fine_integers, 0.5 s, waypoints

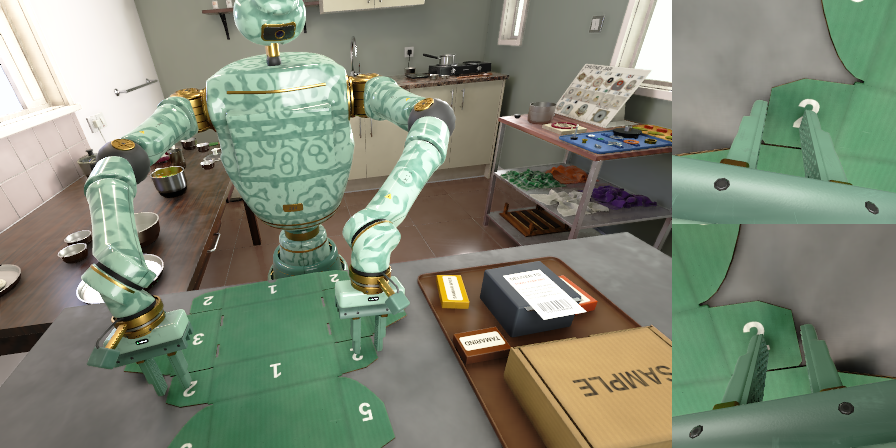R 682 -177 16, 16 12 -98, 14 -99 -10, 30. L 638 157 16, 19 -8 -98, 13 -99 11, 30. Base. Camera 1055 115 509, -87 1 -50, 5 100 -7
68176,-17748,1592,-30115,-1953,-2622,2998,63804,15652,1618,30254,2129,2844,2990,0,0,0

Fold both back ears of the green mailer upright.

68033,-16738,3671,-30067,-1951,-2631,2966,63942,14881,3762,30235,2131,2857,2990,0,19,7
